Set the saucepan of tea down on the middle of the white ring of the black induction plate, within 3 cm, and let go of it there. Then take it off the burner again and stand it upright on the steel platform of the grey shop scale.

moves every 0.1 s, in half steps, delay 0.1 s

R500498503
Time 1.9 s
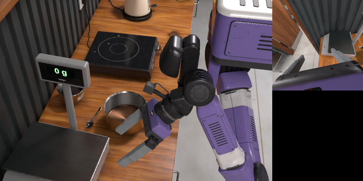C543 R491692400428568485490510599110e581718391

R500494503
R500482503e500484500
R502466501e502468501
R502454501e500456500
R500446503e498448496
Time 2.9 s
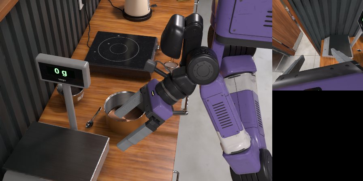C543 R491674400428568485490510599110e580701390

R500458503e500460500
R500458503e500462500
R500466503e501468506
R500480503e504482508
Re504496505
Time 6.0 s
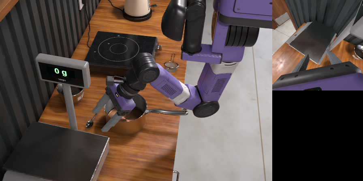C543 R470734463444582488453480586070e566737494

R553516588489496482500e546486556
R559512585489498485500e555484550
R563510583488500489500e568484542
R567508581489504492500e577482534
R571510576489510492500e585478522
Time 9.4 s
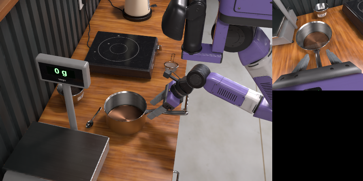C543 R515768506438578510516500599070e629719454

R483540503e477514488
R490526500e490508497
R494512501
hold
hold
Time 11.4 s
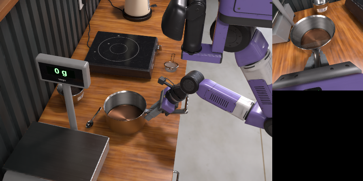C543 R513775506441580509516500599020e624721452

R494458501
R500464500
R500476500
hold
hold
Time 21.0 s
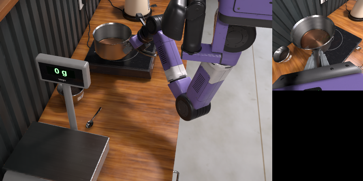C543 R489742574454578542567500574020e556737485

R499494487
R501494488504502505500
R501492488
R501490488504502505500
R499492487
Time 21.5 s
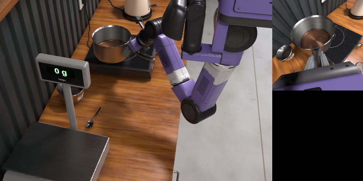C543 R489742571454578543568500573020e559738484

R499492487505502504500
R498490489505502504500
R498488489e492498487
R500490490504502505500e485496479
R499494482502502504500e489496475
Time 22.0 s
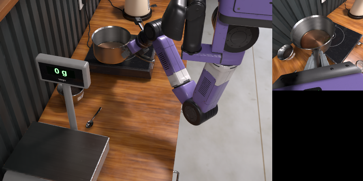C543 R489742568454577544569500572020e561738482

R502496480e499498477
R503496482503504502500e506498485
R499492487e512498494
R499492492e511498498
R498492486504502505500
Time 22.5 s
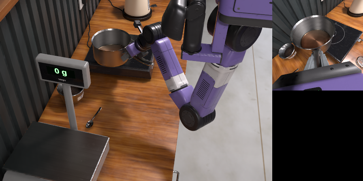C543 R488742563456578544571500570020e557738475

R499490474e499496474
R497488466505504504500e471490444
R498492462e460484426
R498492462504504505500e467482427
R498492459502504504500e474480430
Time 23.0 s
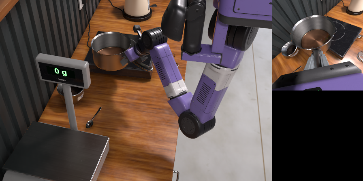C543 R488742555457578546573500568020e556737466

R499492437505506504500e479470406
R500492408505508504500e490458371
R501492390502508504500e507448361
R507494389502506504500e525440370
R508494390502504504500e525420360
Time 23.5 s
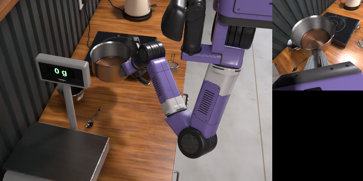C543 R488742533461578550579500562020e552729438

R508494390502502504500e518390350
R508492390e519364351
R511492389505500504500e527348367
R513492391e535340387
R511492389502496504500e537334411
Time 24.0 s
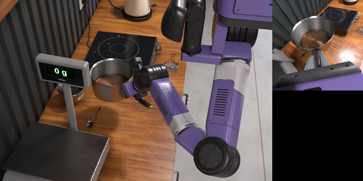C543 R490742503462577551580500559020e557698398

R508492390500492503500e537334435
R510492391503492502500e532336456
R507492391503490502500e524346470
R504492392502488504500e525368486
R499490393502484504500e534400497
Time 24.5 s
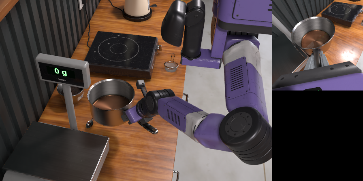C543 R492743473459577548576500565020e565653380

R493492391502482504500
R479496393503478502500e535452503
R462494399502474501500e522470504
R438490415500472503500e503496502
R419490434502474504500e486516499
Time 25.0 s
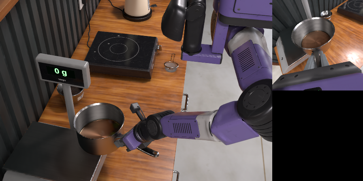C543 R486742443450578538560500580020e571633380

R403492460504478505500e463532500
R394492480504482505500e450540501
R401494497504488505500e449544502
R415498505503492507500e458554504
R443514508
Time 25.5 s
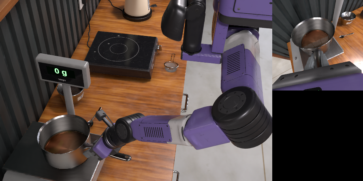C543 R459743435445578528545499589020e559639380

R467526508e485552504
R499488502502500504500
R496488499
R494486501503500507500
R495486504
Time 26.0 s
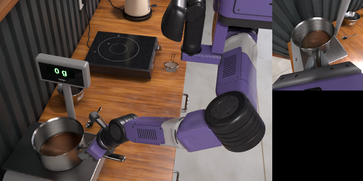C543 R457744435445579528543498590020e555643381

hold
R503492502502500504500
hold
R499490502
hold
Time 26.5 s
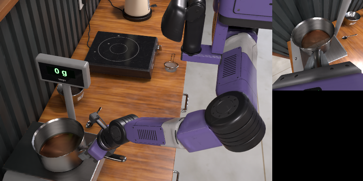C543 R457745435445579527542497591020e556643381

hold
R503492502502500504500
hold
hold
hold
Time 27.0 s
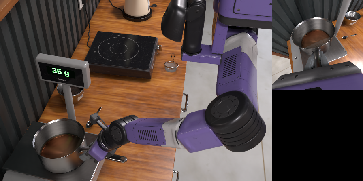C543 R458746434446579527541497591020e556642381

hold
R503492502
hold
hold
hold
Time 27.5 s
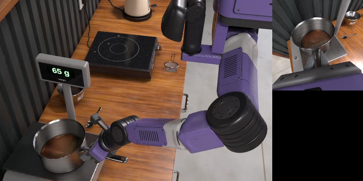C543 R458746434445579527542497591020e556643381

hold
R503492502
hold
hold
hold
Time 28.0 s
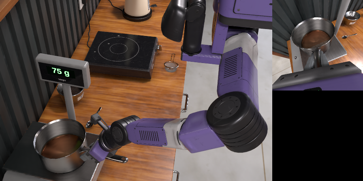C543 R459746434445579527542497591020e557643381

hold
R502492501
R513490499
R526488499
R534486500503496507500
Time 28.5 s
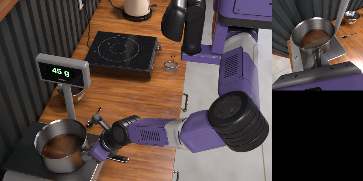C543 R460745434446579527542497591020e557642380

R538488503503492510500
R529490511503488512500
R514490518505484511500
R506492522505482511500
R502494521503484510500
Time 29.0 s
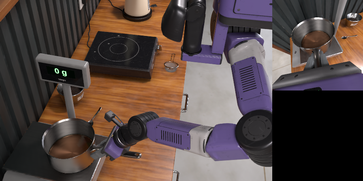C543 R467744435439576521530498595020e574655380

R495494524504484508500
R490494525504482508500
R487494525504482508500
R484494525503484507500
R473496527501484506500
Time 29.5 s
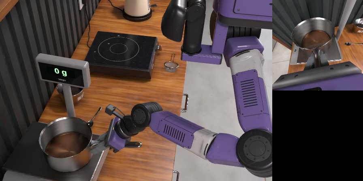C543 R465745441434575510512497599020e578676385

R462498525501484506500
R466504520503490507500
R478510514501494506500
R490510507
R496506505500500507500
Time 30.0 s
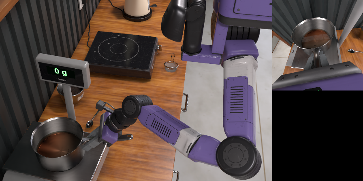C543 R457748446434575502501497600020e569689390

R502502501
R500502503500500497540
R500502503500500497540
R502502501502500501540
R502500501502500501540
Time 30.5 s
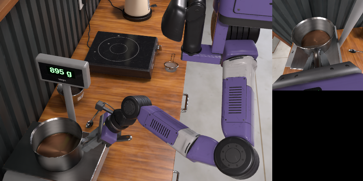C543 R456749446433574502501498600035e568690391

R502498501500500500524
hold
hold
hold
hold
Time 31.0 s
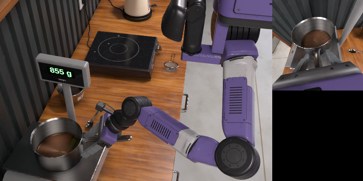C543 R457749446433574502501498600070e568690391

hold
R502498504
hold
hold
hold
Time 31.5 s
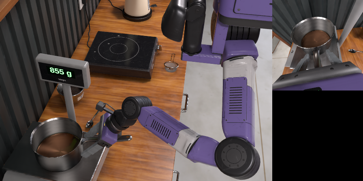C543 R457750446433574502501498600070e568690391

R508488503
R516476502
R526458502e520482490
R533440502e522474486
R529420501e512460479
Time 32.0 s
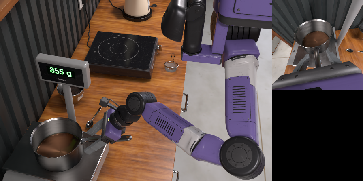C543 R461743446433574502501498600070e571688390

R522410501500500500540e499448477
R513412502e491446479
R508424503e487452483
R505444504e492466487
R503464502
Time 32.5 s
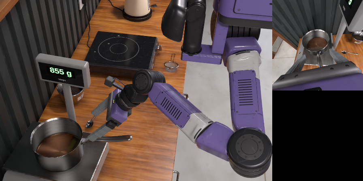C543 R465721446433574502501498600107e571675385

R500482503
hold
hold
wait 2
R502496501
hold
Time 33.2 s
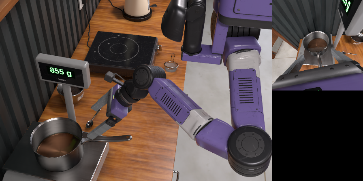C543 R465719446433574502501498600110e570673384

hold
hold
hold
hold
hold
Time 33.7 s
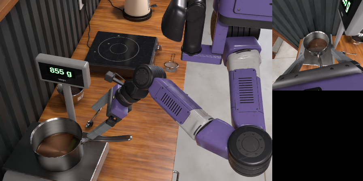C543 R465718446433574502501498600110e570672383

hold
hold
hold
hold
hold
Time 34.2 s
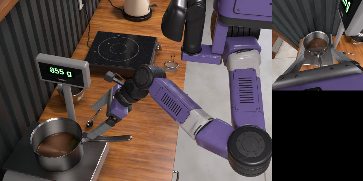C543 R465718446433574502501498600110e570672383

done
